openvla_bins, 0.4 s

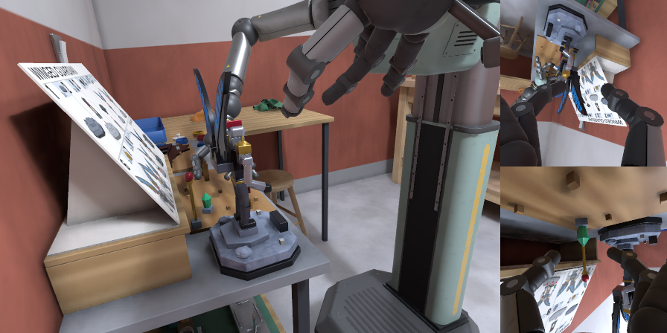R -92 19 760, -12 83 -54, 98 0 -22, 60, tips 0 -40 145, 23 103 129, 0 38 146, -23 102 129. L 64 -68 292, -39 57 72, -72 30 -62, 44, tips 0 32 145, 23 -103 129, 0 -30 147, -23 -102 129. Base. Camera 345, -8 -94 -34

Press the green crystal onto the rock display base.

127 135 123 128 126 127 69 128 139 128 128 128 128 128 117 128 128 128 128 128 128 128 128 128 128 88 128 128 128 128 128 128 128 128 128 128 128 128 128 128 128
